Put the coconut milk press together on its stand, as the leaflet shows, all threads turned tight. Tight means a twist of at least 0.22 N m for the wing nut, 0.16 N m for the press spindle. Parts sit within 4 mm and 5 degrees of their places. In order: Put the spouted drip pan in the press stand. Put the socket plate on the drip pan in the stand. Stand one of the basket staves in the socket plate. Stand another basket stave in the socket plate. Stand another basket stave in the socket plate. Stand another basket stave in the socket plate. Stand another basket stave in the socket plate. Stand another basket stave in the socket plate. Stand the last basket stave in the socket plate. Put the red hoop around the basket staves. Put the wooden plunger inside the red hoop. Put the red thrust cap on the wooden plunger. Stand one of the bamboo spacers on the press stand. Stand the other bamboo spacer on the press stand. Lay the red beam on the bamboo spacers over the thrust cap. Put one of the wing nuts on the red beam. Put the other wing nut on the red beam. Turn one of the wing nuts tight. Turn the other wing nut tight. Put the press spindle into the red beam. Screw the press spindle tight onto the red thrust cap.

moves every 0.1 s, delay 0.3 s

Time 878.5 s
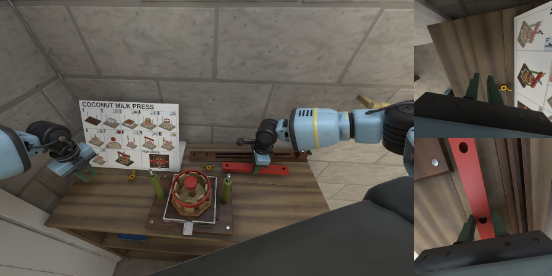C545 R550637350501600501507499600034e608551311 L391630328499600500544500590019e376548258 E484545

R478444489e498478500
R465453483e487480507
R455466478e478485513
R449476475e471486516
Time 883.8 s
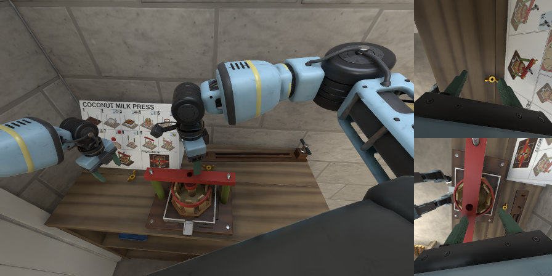C545 R490602329500600500453500589068e566533324 L409637338500600499532501595068e388553270 E484545

R513501532501455500500e508505500 L505516503
R513505532501454500500e506508500 L501509500
R513512531501455500500e503511501 L500503500
R511529526500463500500e500518501
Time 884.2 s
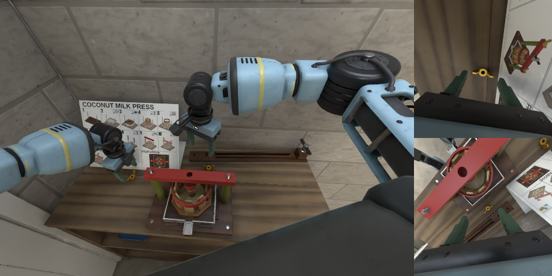C545 R496602344500600500405500530068e570536324 L417646342500600500526500597068e397559275 E484545

R509549518500473500500e497527502
R504556510501485500500e495529501
R501557503501494500500e493530500
R500555500e491529499
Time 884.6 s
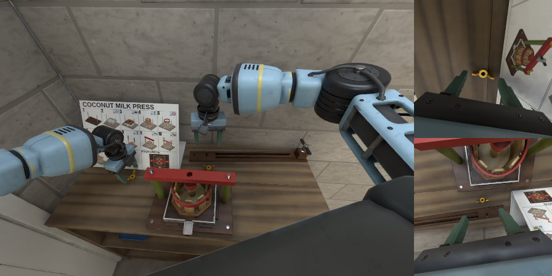C545 R500614354500600499401500485068e570544324 L417646342500600500526500597068e397559275 E484545

R500550500e491526498
R500540499
R500526500
R500512500
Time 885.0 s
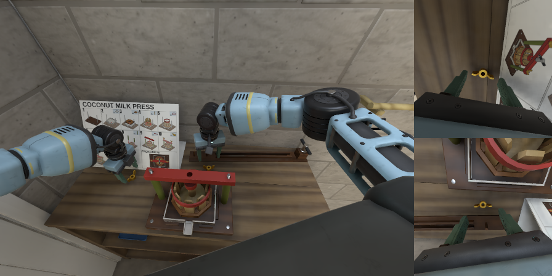C545 R501638355500600499402500480068e566557324 L417646342500600500526500597068e397559275 E484545

hold
L500500500
hold
R500500500500502500500 L500501500
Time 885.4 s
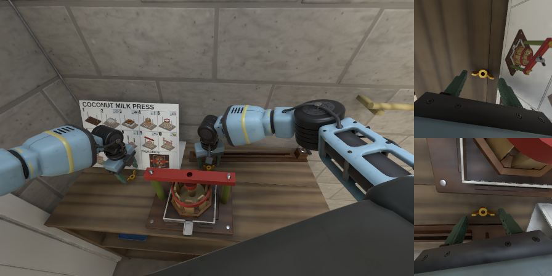C545 R501645355500600500402500480068e565561323 L417646342500600500526500597068e397559275 E484545

R499503500500509500500 L500506500
R499507500500516500500 L500511500500499500500
R499513500500513500500 L500514500
R500515500500507500460 L500512501501500500460
R500510500500503500460 L501507500501500500460
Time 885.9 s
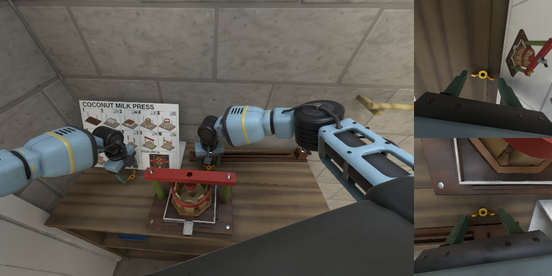C545 R501648355500600500400500495068e565562323 L417649342500600500525500597068e398561276 E484545

R500503499500501500460 L500502500500500500460
R500501500500500500460 L500500500500500500490
R500501500500499500490 L500500500500500500490
R500501500500499500490 L499500500500500500490
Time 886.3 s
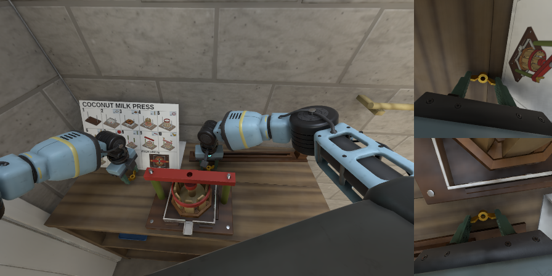C545 R500651355500600500400500499051e564565323 L417652342500600500525500597051e399563276 E484545

R500501500500500500490
hold
hold
hold
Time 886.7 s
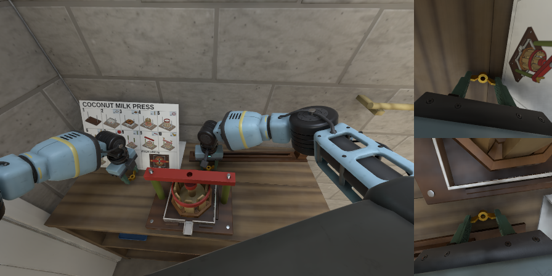C545 R500651355500600500400500499051e564565323 L417652342500600501525499597051e399563276 E484545

hold
R500493500 L500493501
R500485500 L500484501
R500472500e505481503 L501471500
R501464498500499500500e508476504 L501463499
R502453495500498500500e514472503 L500451499500498500500
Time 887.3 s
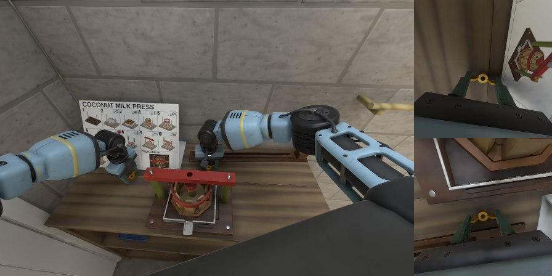C545 R501647354500600500400500499051e565563323 L417647342500600501525499597051e397561275 E484545

R505449488499496499500e519472501 L503447497499495500500
R508447480500492500500e522469499 L509442495499487500500
R511453470500489500500 L515447490499477500500
R513460463499487500500 L522459486500466500500
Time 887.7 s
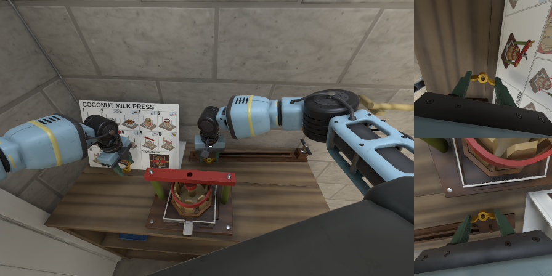C545 R502629352500600500400500495051e571551324 L418629342500600501522499598051e392549273 E484545

R515464459499485500500 L526470484500458500500
R515467459499484500500 L527478483500455500500e501479499
R515466459499484500500e521480492 L528482483500454500500e503480499
R515468460499485499500e518480492 L528484482500455500500e505483500
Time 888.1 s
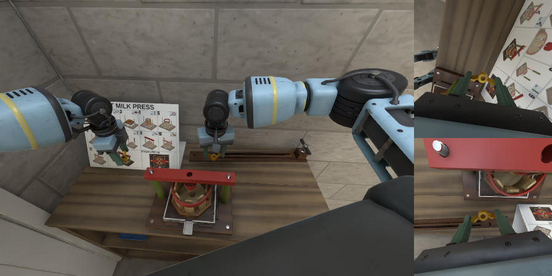C545 R508609335500600501404500473051e582541322 L428609336500600501466499594051e390538271 E484545

R513469462500486499500e516482492 L528483483500455499500e506482500
R510483469499488500500e510492495 L529485482500453499500
R507499481499493500500e507498497 L530483482500452500500
R504506491499496500500e503502499 L529484482499453500500
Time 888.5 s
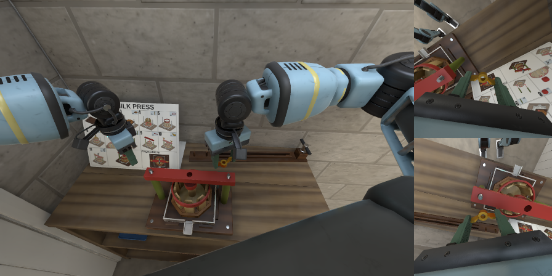C545 R514597321500600501411501455051e591533319 L439603330500600500419500559051e392529271 E484545

Re501502500 L528484484500454500500
L522496486500464500500
L514505491500477500500
L506508496500489500500
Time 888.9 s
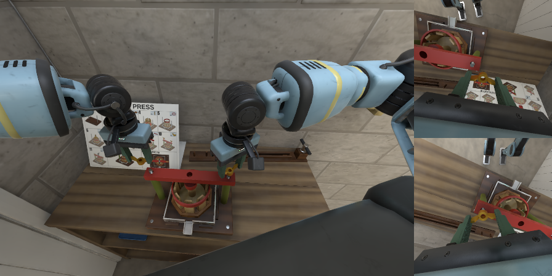C545 R516596315500600500414500448051e593533318 L453595321500600500401500486051e396521272 E484545

L501505499500496500500
hold
hold
L500500500
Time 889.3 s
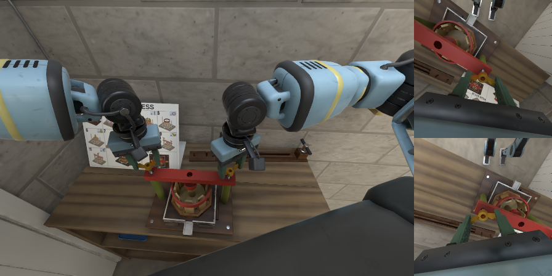C545 R516596315500600500414500448051e593533318 L456597319500600500404500472051e398520273 E484545

R500502500 L501502500
R499504500 L501503499499500499500
R499505500501499499500 L501504499
R500505500 L501504500
R500505500 L500505500
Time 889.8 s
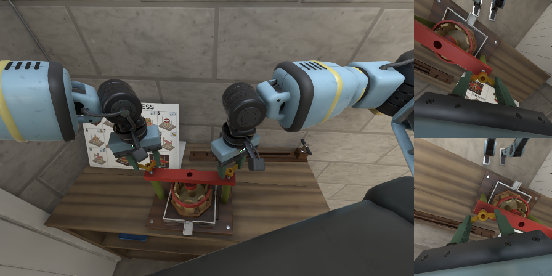C545 R515597315500600501414501448051e593533318 L456598319501600499404501472051e398521273 E484545

R500505500 L500505500
R500505500 L500505500
R500505500 L500505500
R500504499
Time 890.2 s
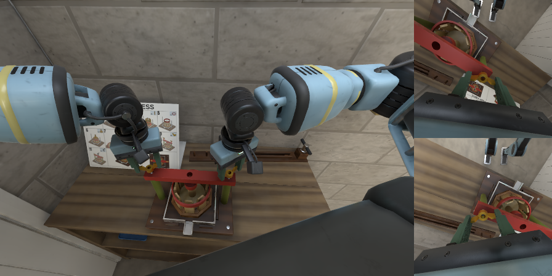C545 R515599315501600501415502448051e592534318 L456600319501600499404501472051e398522273 E484545

R500500500 L500500500
hold
hold
hold
hold
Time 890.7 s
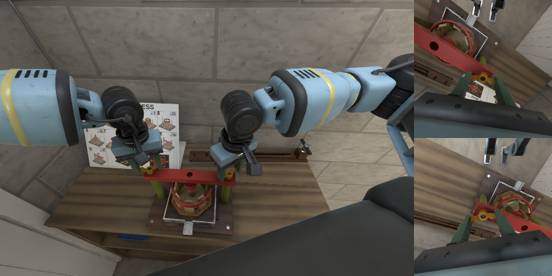C545 R515600315501600501415501448051e592535318 L456601319501600499404501472051e398522274 E484545

hold
R500500499500515500500 L500500500500514500500
R500500499500531500500 L501500500500530500500
R500500499499541500500 L501500500500542500500
R500500499499547500500e499497500 L501500500500548500500
R501500499499550499500 L501500500500550499500
R501500499499551499500 L501500500499551500500e499505501
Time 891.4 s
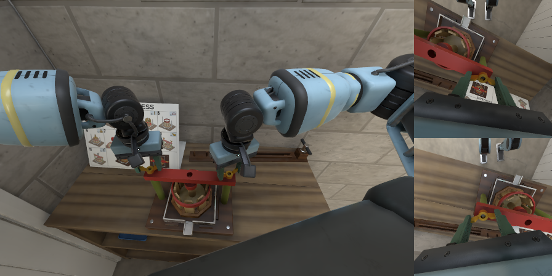C545 R516600315501600501403501475051e592535318 L456601319500600499400500501051e398524274 E484545

R501500499499551499500 L502500500499550500500
R501500498499551499500e500498500 L502500499499550499500
R502500498499550499500 L502500499499551499500
R502500498498550499500e500496499 L502500499499550499500e499504500
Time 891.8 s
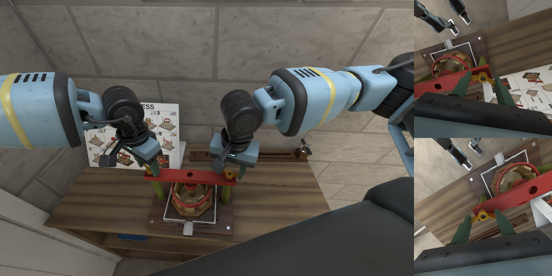C545 R516600315501600501412501548051e592534318 L456601318499600499428500569051e397527274 E484545

R502500498498546499500 L502500499499546500500
R502500497498540499500 L502500499499540500500
R502500497498524499500 L502500498499524500500
R502500497498508500511 L502500498499509500511
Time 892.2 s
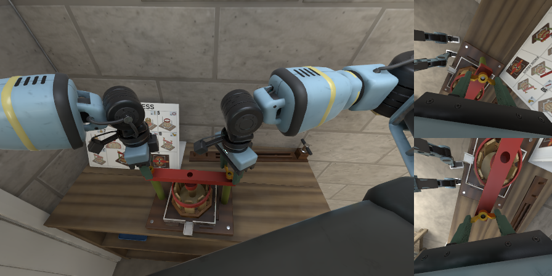C545 R515600315500600500468500595051e592533318 L456601319499600500493500600051e397529274 E484545

R502500497498501500500
hold
hold
R501500501 L501500500
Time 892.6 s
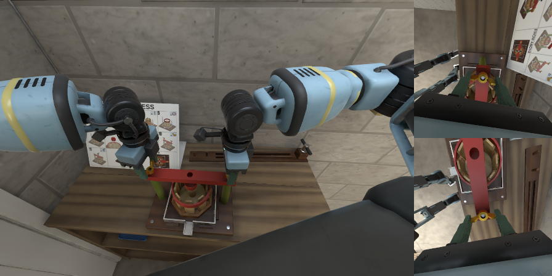C545 R516601315500600499497501600062e593533318 L456601319499600501523500597059e396530274 E484545

R507499502 L508499500499500499500
R513498504501500500500 L515497501
R511498509 L514498506
R504500512 L506499511
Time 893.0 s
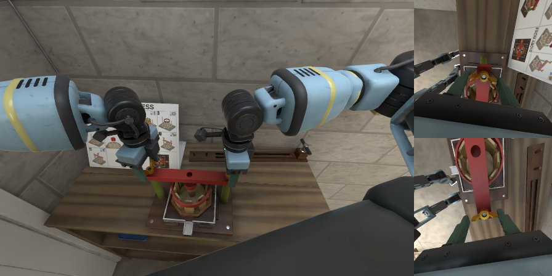C545 R517600315500600498497502600062e594534318 L458601318500600500523501597062e397530275 E484545

R492501506e492497503 L493500507
R482500498 L482500502
R477499501500501500500 L478500507
R476500510 L479501515500501500500
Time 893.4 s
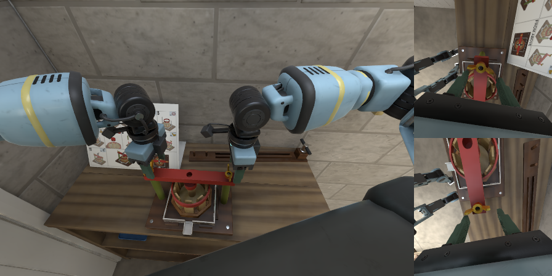C545 R519600319500600499498501600062e595533317 L461600321500600499523501597062e399530277 E484545

R484501520500501500500 L489501523
R495501526500501500500 L501500526500501500500
R509500525 L515500522
R520500520501501500500 L524500514501501500500
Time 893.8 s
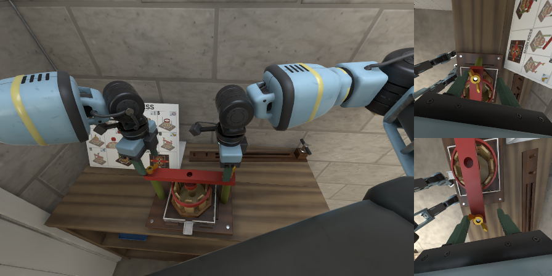C545 R510600321500600499498501600062e586534321 L452601326500600499524501597062e398532276 E484545

R526500507501502500500e523498491 L527500500e518495509
R526501494 L525500488500501500500e510494504
R519500481 L515500478
R510500474500501500500 L503500474500501500500
